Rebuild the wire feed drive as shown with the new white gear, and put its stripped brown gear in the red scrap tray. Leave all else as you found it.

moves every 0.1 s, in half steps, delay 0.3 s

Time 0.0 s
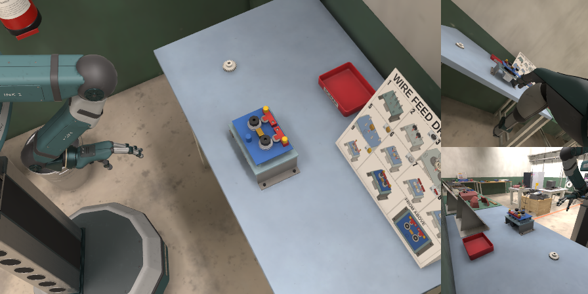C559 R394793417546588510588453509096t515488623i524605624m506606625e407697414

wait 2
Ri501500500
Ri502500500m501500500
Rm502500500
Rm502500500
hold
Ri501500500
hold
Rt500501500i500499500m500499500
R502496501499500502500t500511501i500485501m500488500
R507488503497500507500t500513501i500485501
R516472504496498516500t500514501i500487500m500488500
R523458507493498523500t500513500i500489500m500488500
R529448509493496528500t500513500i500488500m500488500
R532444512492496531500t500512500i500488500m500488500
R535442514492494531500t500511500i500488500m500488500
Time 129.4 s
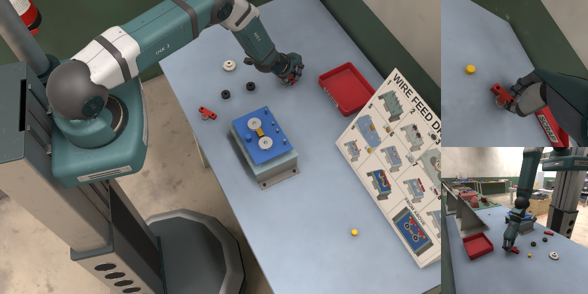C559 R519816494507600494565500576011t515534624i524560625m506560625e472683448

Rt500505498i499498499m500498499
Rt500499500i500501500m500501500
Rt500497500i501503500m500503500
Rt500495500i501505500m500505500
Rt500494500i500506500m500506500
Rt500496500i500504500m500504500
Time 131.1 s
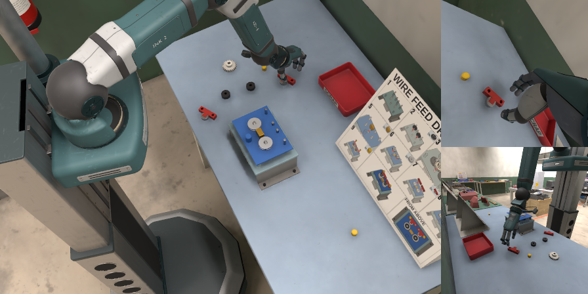C559 R518803491507600495567499575048t515515624i524579625m506579625e472672448

R479430423502516505500
R475444415503516503500
R473464405503518503500
R471482398501520503500
R470494396501520503500
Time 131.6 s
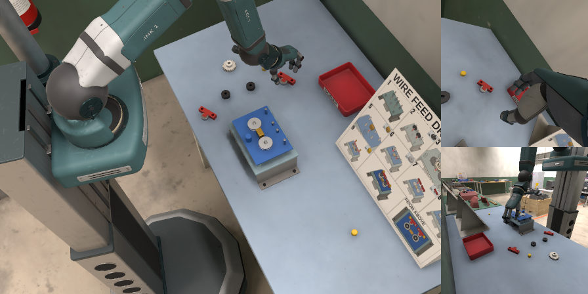C559 R512783472503600497577499564051t515514624i524580625m506580625e472645438

R468500395501520503500
R469500393501522503500
R469502393501522503500
R471502392501524503500
R472508397501524503500
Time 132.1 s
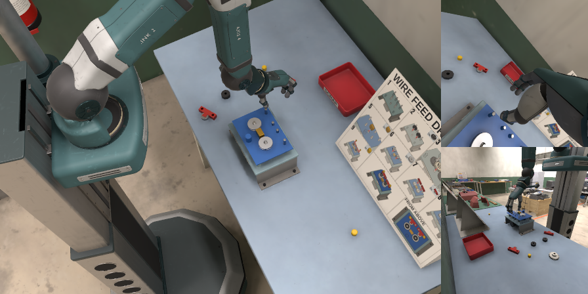C559 R503780447501600499587499549051t515514624i524580625m506580625e476640428

R476528418500522500500
R484548442500514500500
R495554470500508500500
R500546489
R501528496
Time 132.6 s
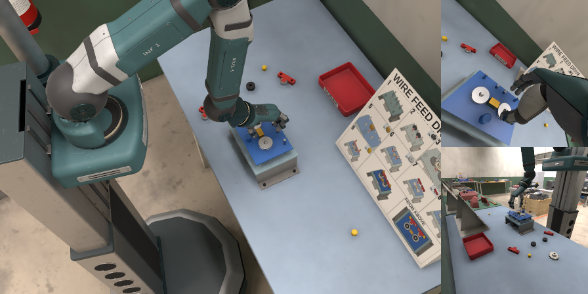C559 R496784426500600500594500533051t515514624i524580625m506580625e482643418

R499510497
hold
Rt500506500i500495500m500495500
hold
Ri500495500m500495500
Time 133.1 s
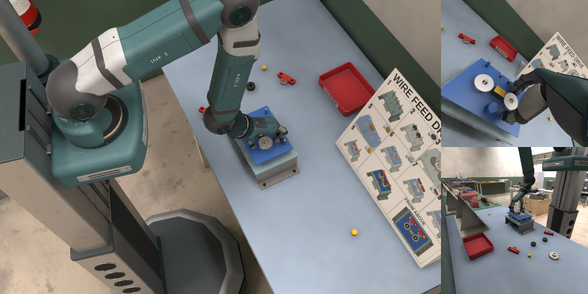C559 R495792424500600500595499531051t515514624i524580625m507580625e486653417

Rt500504500i500495500m500495500
Rt500504500m500495500
Rt500504500i500496500m500495500
Rt500499500i500496500m499500500
Ri500496500
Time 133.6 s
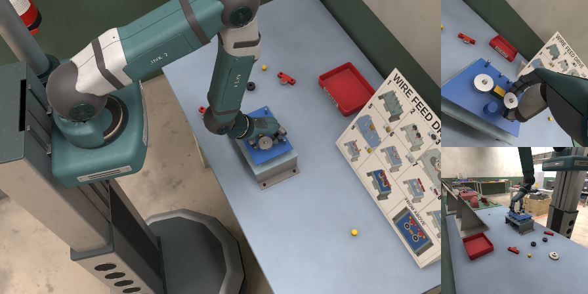C559 R496792424500600500595500531036t515521624i524572625m507572625e486653417

Rt500504499i499500500m500497499
Rt501510498i499498499m500494498
Rt501508499m500495499
Rt500508499i499496499m500495499
Rt500509499
hold
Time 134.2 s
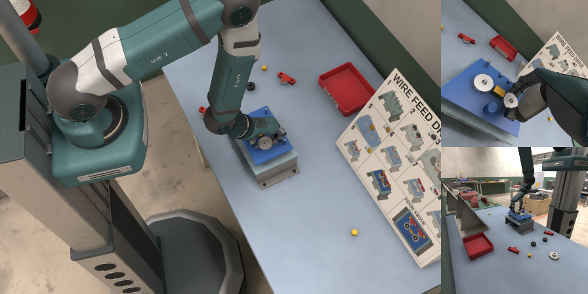C559 R496792424500600500595500531034t515522624i524571625m506571625e486653417

Rm500494498
R500498500t500509498
R500490500i500495499
R500480500t500510498
R500468500
R499460504499498502500t500511498
R501456524500492500500t500512497m500493498
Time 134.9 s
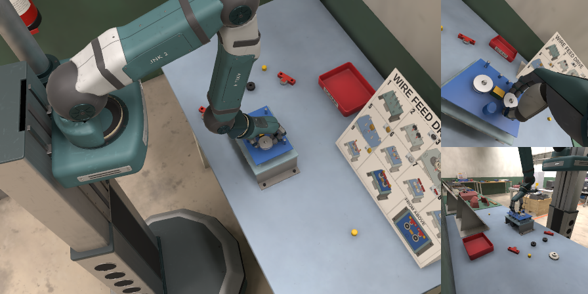C559 R496790424500600500595500531033t515522624i524570625m506571625e486651416

R502460550500486500500i499495499
R502474582500478500500
R501488606500472500500t501512498m499493498
R500498616500472500500
R499500618500472500500
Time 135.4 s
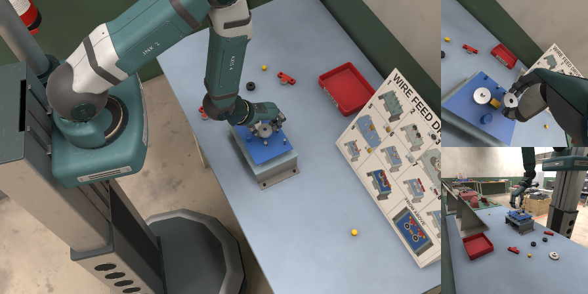C559 R496781433500600500592500540033t515522624i524570625m507571625e479640421

R498498620502474501500
R498500620502476501500
R499510618502478501500
R498526609500480500500
R499558579500486500500
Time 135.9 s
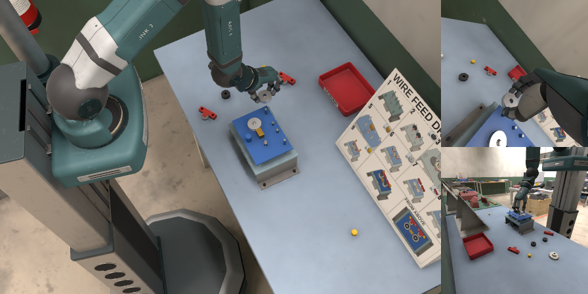C559 R497780459500600500581500559033t515522624i524570625m506570625e472640434

R498590544
R497610518503498499500
R498612506
R498596499
R499576497
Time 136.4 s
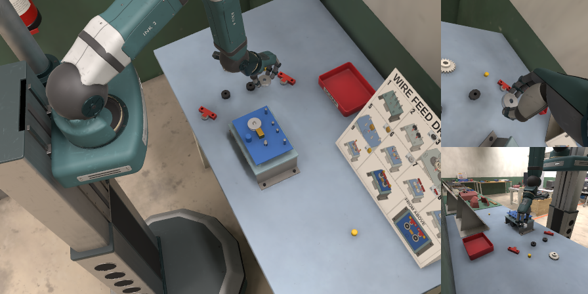C559 R497798479500600499573501568033t515522624i524570625m506570625e469657448

R499552497
R499534497500500500500
R501516498
hold
hold
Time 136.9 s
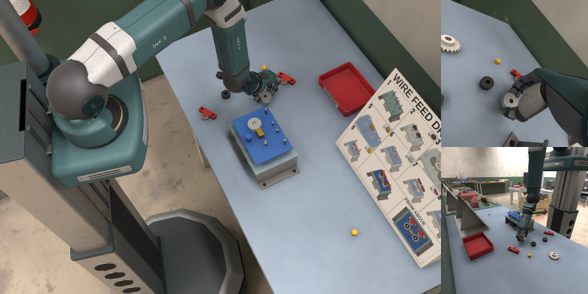C559 R497815479500600500573500569033t515522624i524570625m506570625e471675450

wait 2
Rt500509498i500496499m500495498
Rt500503500i500499500m500498500
Rt500499500i500501500m500501500
Rt500497500i500503500m500503500
Rt500495500i500505500m500505500
Rt500492500i500508500m500508500
